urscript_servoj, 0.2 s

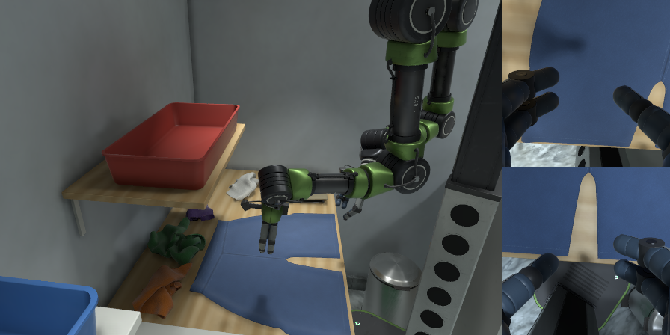R joints -74 -19 116 20 -60 112, 190 128 228, 36 20 -91, 62 -78 7, 45, tips 0 -32 145, 12 30 146, -12 30 146. L joints 52 -16 113 40 -107 73, 304 387 207, 8 4 -100, 48 -88 0, 44, tips 0 31 145, 12 -30 147, -12 -30 147. Torso joints 816. Base. Camera -132 1030 806, 55 -72 -43, -79 -61 0
servoj([-1.2849, -0.3286, 2.0266, 0.3573, -1.0525, 1.9471]) # right
rq_move(164) # right
set_thumb([0.000, -0.032, 0.145]) # right
set_index([0.012, 0.030, 0.146]) # right
set_middle([-0.012, 0.030, 0.146]) # right
servoj([0.9115, -0.2754, 1.9636, 0.7020, -1.8598, 1.2740]) # left
rq_move(166) # left
set_thumb([0.000, 0.031, 0.145]) # left
set_index([0.012, -0.030, 0.147]) # left
set_middle([-0.012, -0.030, 0.147]) # left
set_torso([0.816])
set_base([0.000, 0.000, 0.0000])

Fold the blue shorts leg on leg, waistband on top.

servoj([-1.2854, -0.3286, 2.0241, 0.3577, -1.0498, 1.9465]) # right
rq_move(163) # right
set_thumb([0.000, -0.031, 0.146]) # right
set_index([0.012, 0.031, 0.147]) # right
set_middle([-0.012, 0.031, 0.147]) # right
servoj([0.9120, -0.2757, 1.9611, 0.7012, -1.8577, 1.2717]) # left
rq_move(165) # left
set_torso([0.800])
set_base([0.000, 0.000, -0.0001])
